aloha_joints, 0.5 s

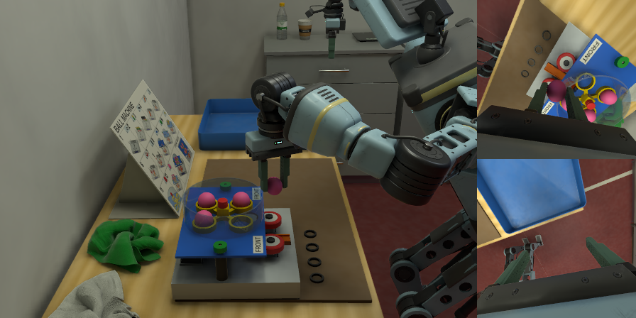R joints 39 119 7 103 122 -97 15, 380 -486 290, 0 0 -100, 0 -100 0, 110. L joints 134 64 -83 95 98 -108 -29, 505 401 209, 0 -1 -100, 88 47 0, 35. Torso joints 348. Base. Camera 413 1374 728, 15 -89 -42, -99 -16 -3
[2.331, 1.109, -1.444, 1.661, 1.706, -1.877, -0.505, 0.32, 0.678, 2.073, 0.124, 1.806, 2.125, -1.697, 0.268, 1.00, 0.348, 0.000, 0.000, 0.000]

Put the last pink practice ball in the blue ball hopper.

[2.335, 0.979, -1.508, 1.311, 1.629, -1.835, -0.455, 0.30, 0.678, 2.072, 0.123, 1.807, 2.125, -1.696, 0.268, 1.00, 0.348, 0.000, 0.000, 0.000]
